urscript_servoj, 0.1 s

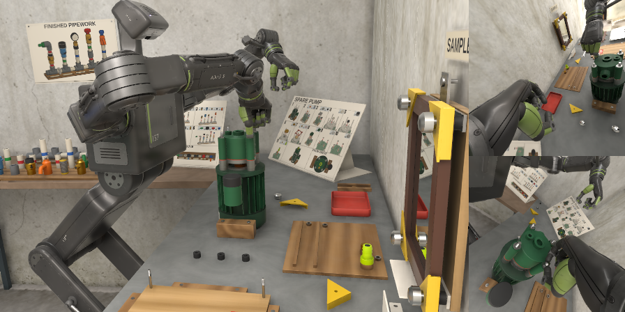R joints 114 39 -100 108 135 -55 -40, 373 -25 256, -1 8 -100, -16 98 9, 2, tips 14 35 106, 18 58 109, 7 45 62, -10 42 56, -22 41 51. L joints 115 86 -80 114 118 -75 4, 371 296 338, 0 -26 -97, -82 55 -15, 8, tips 18 -30 106, 18 -64 108, 6 -44 74, -10 -40 66, -22 -39 60. Torso joints 326. Base. Camera 723 -1034 487, -36 90 -25, 93 36 -5
servoj([1.9960, 0.6875, -1.7432, 1.8912, 2.3580, -0.9646, -0.7054]) # right
rq_move(249) # right
set_thumb([0.014, 0.035, 0.106]) # right
set_index([0.018, 0.058, 0.109]) # right
set_middle([0.007, 0.045, 0.062]) # right
set_ring([-0.010, 0.042, 0.056]) # right
set_little([-0.022, 0.041, 0.051]) # right
servoj([2.0012, 1.5086, -1.3886, 1.9967, 2.0678, -1.3101, 0.0662]) # left
rq_move(233) # left
set_thumb([0.018, -0.030, 0.106]) # left
set_index([0.018, -0.064, 0.108]) # left
set_middle([0.006, -0.044, 0.074]) # left
set_ring([-0.010, -0.040, 0.066]) # left
set_little([-0.022, -0.039, 0.060]) # left
set_torso([0.326])
set_base([0.000, 0.000, 0.0000])

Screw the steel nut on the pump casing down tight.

servoj([1.9956, 0.6863, -1.7419, 1.8908, 2.3583, -0.9646, -0.7053]) # right
rq_move(255) # right
set_thumb([0.014, 0.034, 0.106]) # right
set_index([0.018, 0.059, 0.109]) # right
set_middle([0.007, 0.045, 0.063]) # right
set_ring([-0.010, 0.043, 0.056]) # right
set_little([-0.021, 0.041, 0.052]) # right
rq_move(232) # left
set_thumb([0.018, -0.030, 0.107]) # left
set_little([-0.021, -0.039, 0.060]) # left
